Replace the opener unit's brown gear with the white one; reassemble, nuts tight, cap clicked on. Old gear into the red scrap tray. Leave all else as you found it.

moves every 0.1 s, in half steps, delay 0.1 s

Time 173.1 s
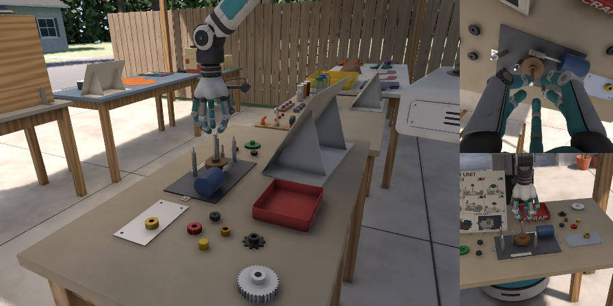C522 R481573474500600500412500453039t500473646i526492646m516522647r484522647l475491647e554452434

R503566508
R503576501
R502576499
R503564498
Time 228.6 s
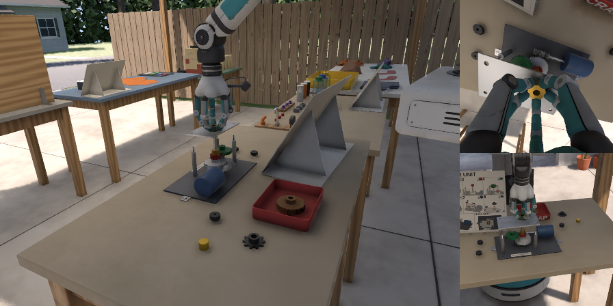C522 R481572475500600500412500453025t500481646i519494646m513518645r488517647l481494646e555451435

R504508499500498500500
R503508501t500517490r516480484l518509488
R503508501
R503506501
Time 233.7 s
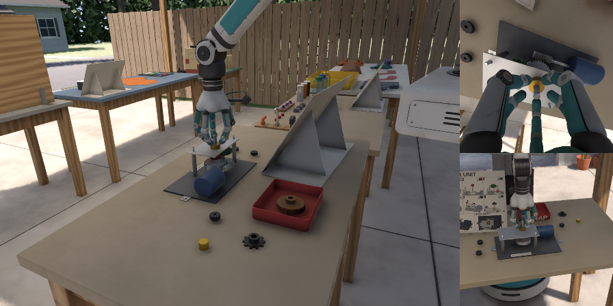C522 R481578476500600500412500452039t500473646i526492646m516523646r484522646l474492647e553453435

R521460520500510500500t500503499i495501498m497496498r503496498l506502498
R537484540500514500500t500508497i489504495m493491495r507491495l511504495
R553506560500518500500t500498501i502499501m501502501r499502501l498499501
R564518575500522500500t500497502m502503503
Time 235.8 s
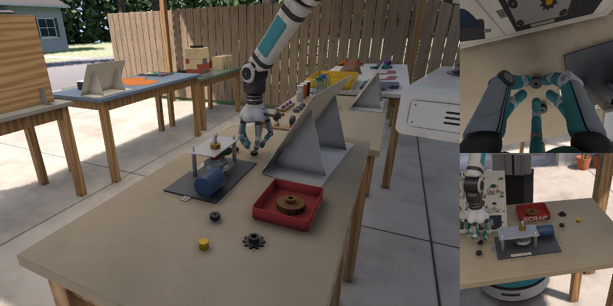C522 R513601513500600500401500513036t500474647i525492646m515521646r485521646l475492647e563468459

R503526501
R503528501t500502500i499501500m499499500r500499500l501501500
R503522501t500505500i496502500m497496500r502496500l505502500
R503514498t500505500
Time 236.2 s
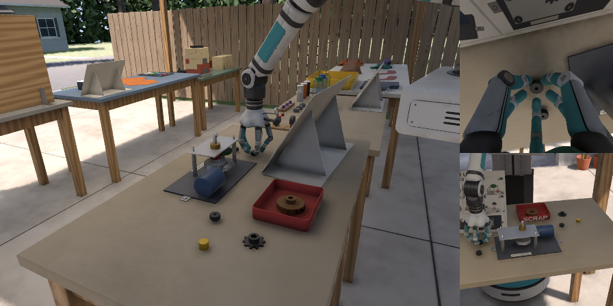C522 R514607513500600499401500513035t500475647i525492646m515521647r485521646l476492647e562472461

R502506499t500505500i496501500m497496500r503496500l505501500
Rt500505500i496501500m497496500r503496500l505501500
Rt500505500i496501500m497496500l505502500
Rt500501500i496501500m500499500r503496500l505502500
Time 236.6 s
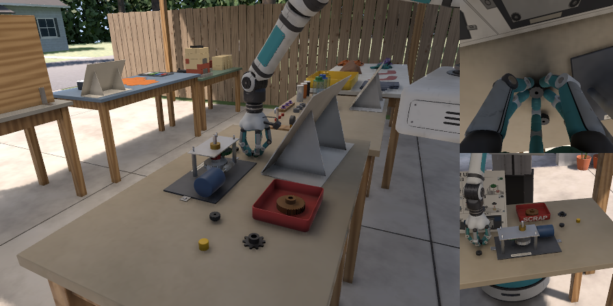C522 R514609513500600499401500513024t500481647i520494647m512517647r488517647l481494647e562473461

Rt500503498i497501498m497497498r502497498l504501498
Rt500508496i491503495m493491494r506491495l510503494
Rt500513493i485505491m489485490r510486490l516505490
Rt500514492i483506490m488484489r511485489l518506489
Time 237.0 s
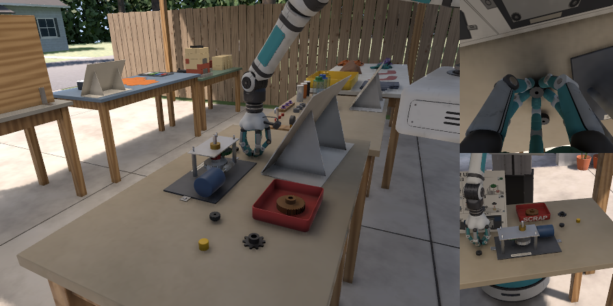C522 R514609513500600499401500513022t500482647i519494646m511516647r489516647l483494647e562473461

R502490499m489484489
R502478499t500513493l517507490
R502458499501494502500
R501438497501484502500r510485490
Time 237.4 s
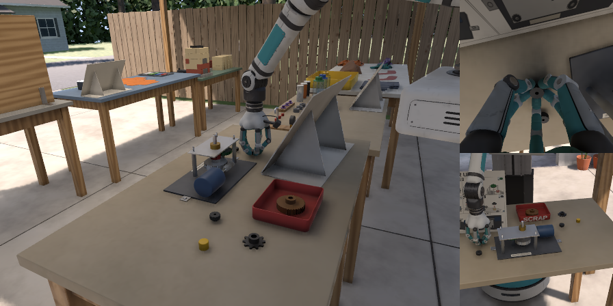C522 R514606513500600500401500512021t500483646i518494646m511516646r489515646l483494646e563469460

R493422490500474500500
R482410481499462498500
R470414467500454500500
R458426456500450500500
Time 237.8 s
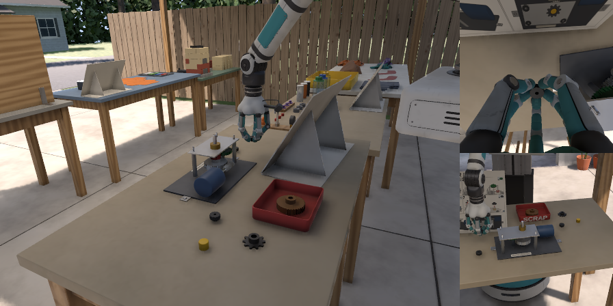C522 R511589510500600500401500490021t500483646i518494646m511516646r489515646l483494646e564457454

R453444450499448498500
R452458451500446500500
R458474456500446500500
R465488463500450500500
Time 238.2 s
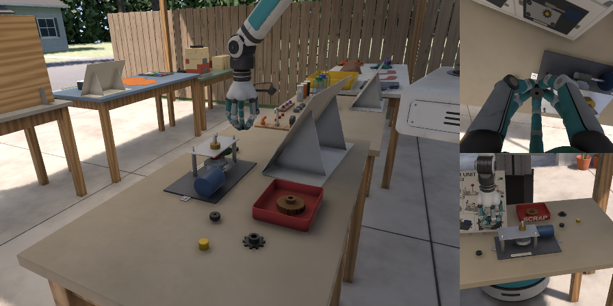C522 R500578500500600500412500452021t500483646i518494646m511516646r489515646l483494646e561453447

R478500474500456500500
R488508486498462501500
R497510495498474501500
R502506499500488500500
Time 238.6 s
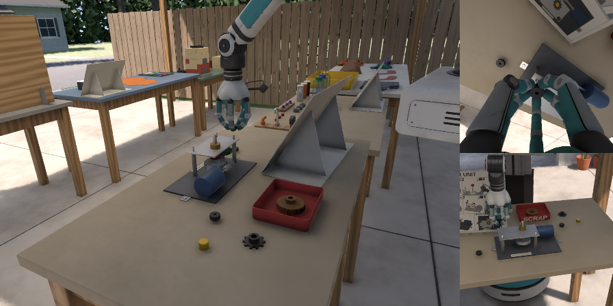C522 R495579495500600500431500428021t500483646i518494646m511516646r489515646l483494646e559454445

hold
hold
Ri485506491m490483489r510484490l516508490
R503500501
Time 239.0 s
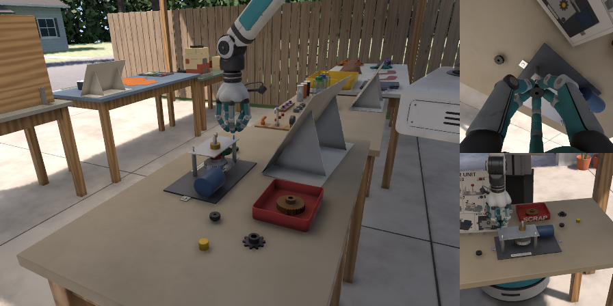C522 R495580495500600500433500426021t500483646i518494646m511516646r489515646l483494646e559454445

R504504499
R504508499
R504510499
R503510501
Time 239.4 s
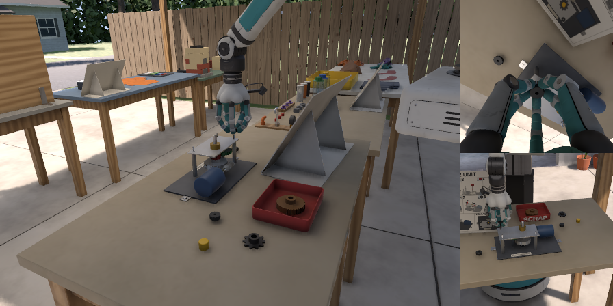C522 R496581495500600500433500426021t500483646i518494646m511516646r489515646l483495646e559455446

R503510501
R503510501
R503510501
R503508501
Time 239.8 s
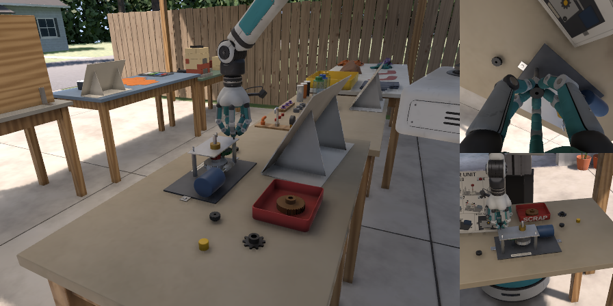C522 R496584495500600500433500426021t500483646i518494646m511516646r489515646l483495646e558457446

R503508501
R502508499
hold
hold
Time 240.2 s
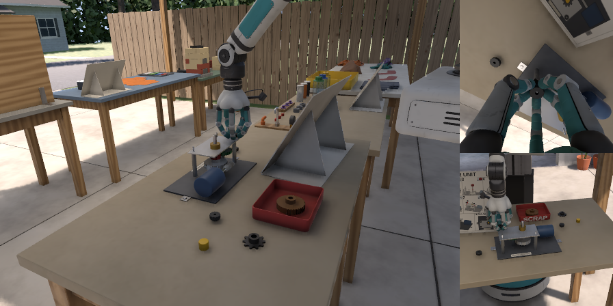C522 R496585495500600500433500426021t500483646i518494646m511515646r489515646l483495646e558458447

R503502501500544500500
R504502499500588500500t500512494i485507491r509484489l517507490
R504502499500608500500
R504502499500610500500
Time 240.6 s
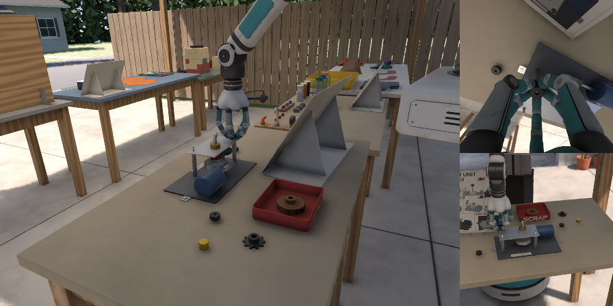C522 R496586495500600500409500458021t500483646i518494646m512515646r490515646l483495646e558457447

R504502499500612500500
R504502499498612501500
R503502498498610501500
R503500498500608500500
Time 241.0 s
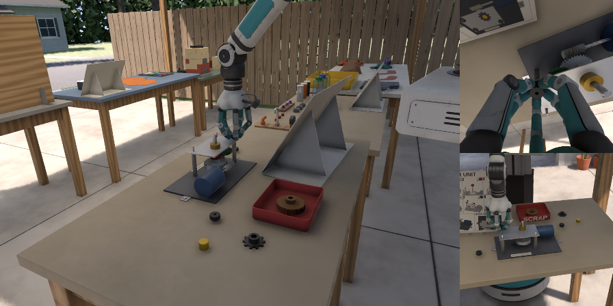C522 R496586495500600500407500537021t500482646i518494646m512515646r489515646l483495646e558457447

R503500498500606500500
R502502499500608500500
R502500499500610500500
R502500499500610500500
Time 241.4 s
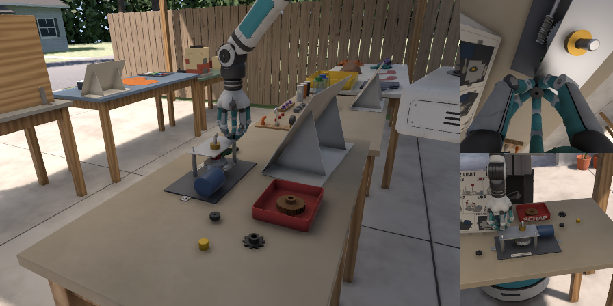C522 R496586495500600500460500592021t500482647i518494646m512515646r489515646l483495646e558457446

R502502499498610501500
R502500499498610501500i485508491m488484489l517506490
R503500501500610500500
R503500501500608500500
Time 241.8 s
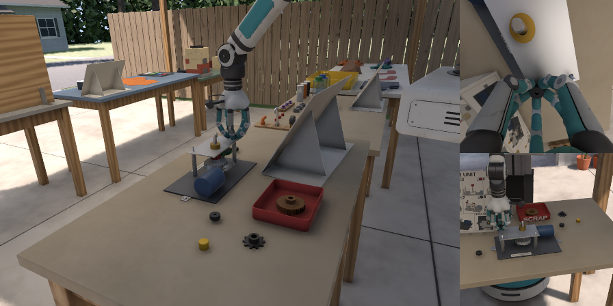C522 R496586495500600500539500592021t500482646i518495646m511515646r489515646l483494646e558458446

R502500499500608500500
R503500501500610500500
R503500501500610500500
R503500501500610500500t500509495i489505494m492488492r506488493l512505493
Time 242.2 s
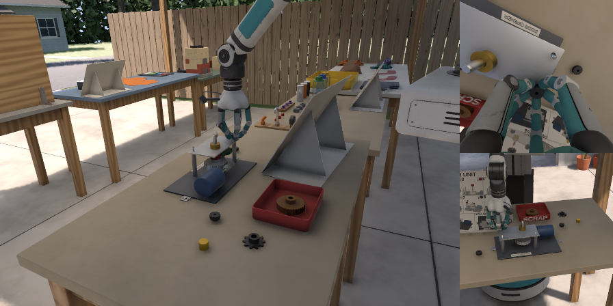C522 R495586495500600500593500536021t500482646i518495646m511516646r489515646l483494646e557458446

R503500501500610500500t500503498i497502498m498496498r502497498l504502498
R503500501500604500500t500499500i501500500m500501500r500501500l499500500
R503500501500568500500
R503500501500528500500t500499500i501500500m500501500r499500500
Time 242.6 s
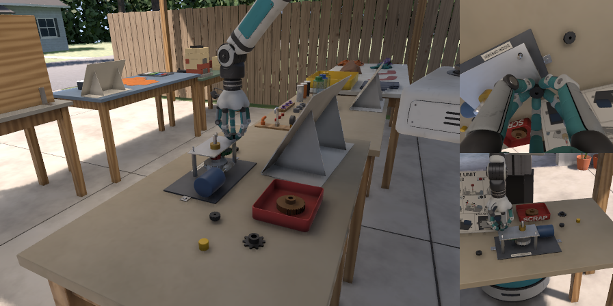C522 R495586495500600500593500462024t500481647i520494646m512517647r488517646l482494647e557458447

Rt500499500r499500500l499499500
Rt500497500i503499500m502502500r498502500l497499500
R503500501t500494500i505498500m503504500r497504500l495498500
R503500501500488500500t500495500r497504500
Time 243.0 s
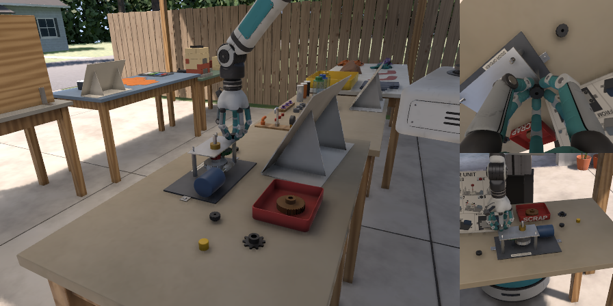C522 R495586495500600500590500457028t500479647i521494646m513518647r487518646l480493647e557458447

R503498501500452500500i502499501m501501500r498502500l497499500
R503496501500414500500r500500501
R502496499501398502500r500499500
R502498499501394502500i499500500
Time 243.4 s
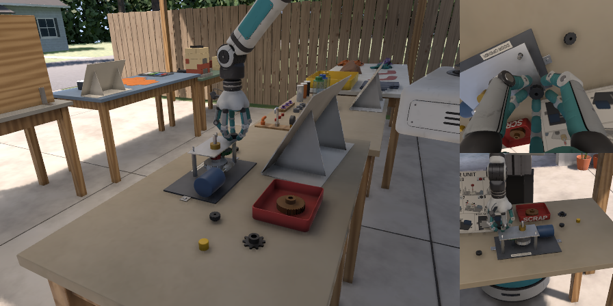C522 R495586495500600500600500498035t500475647i524492647m514520647r485521647l476492647e557458446

R504498499500394500500
R503498501500394500500
R503498501500394500500
R503498501500394500500
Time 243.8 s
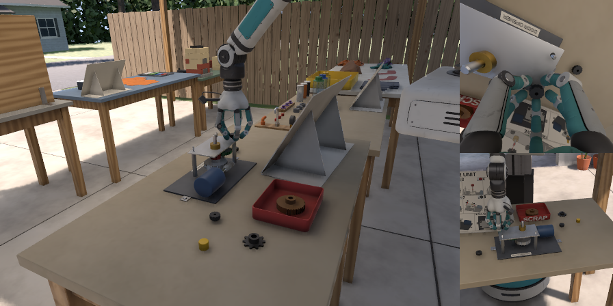C522 R495586495500600500572500569034t500475647i524492647m514520647r485520646l476492647e557458446

R503498501500394500500
R503498501500394500500
R504498499500394500500
R504498499500394500500
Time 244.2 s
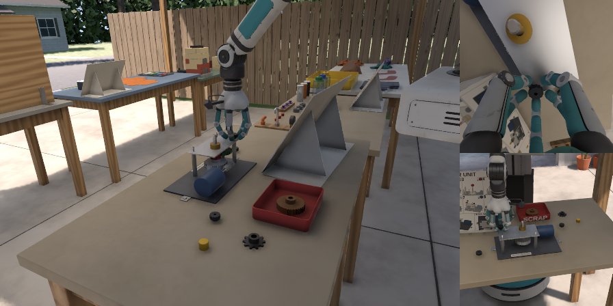C522 R495586495500600500503500600034t500475647i524492647m514520647r485520646l476492647e557458446

R503498501500394500500
R503498501500394500500
R503498501500394500500
R503498501500394500500
